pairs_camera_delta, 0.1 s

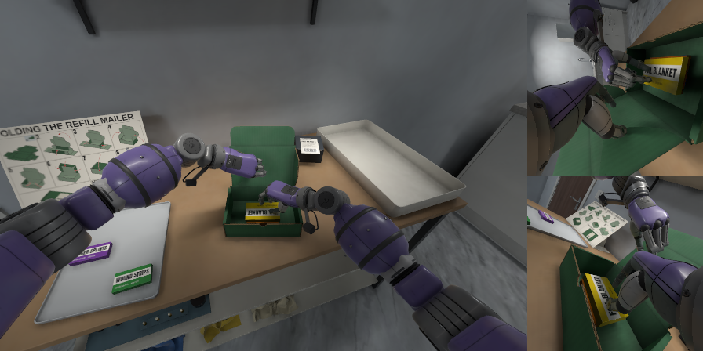R 11 98 661, -37 50 79, -74 -67 8, 14, tips 15 26 123, 15 67 126, 6 44 74, -10 40 66. L -31 -19 656, 31 -1 95, -92 -26 30, 27, tips 17 -19 124, 15 -79 126, 7 -43 74, -10 -40 66. Base. Head 0 42. Camera 579, 0 -74 -67

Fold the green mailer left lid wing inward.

R: position x=+1 y=+11 z=+6 rotation rx=-0.4 ry=+0.1 rz=-0.4 grip=+23 thumb thumb_x=-1 thumb_y=-22 thumb_z=+2 index index_x=+0 index_y=+0 index_z=+0 middle middle_x=+0 middle_y=+0 middle_z=+0 ring ring_x=+0 ring_y=+0 ring_z=-1 | L: position x=-17 y=+22 z=-21 rotation rx=-0.1 ry=+0.0 rz=+0.1 grip=+3 thumb thumb_x=-3 thumb_y=+3 thumb_z=+0 index index_x=+0 index_y=+0 index_z=+0 middle middle_x=+0 middle_y=+0 middle_z=+0 ring ring_x=+0 ring_y=+0 ring_z=+0 | base forward=+0 left=+0 turn_left=+0.0
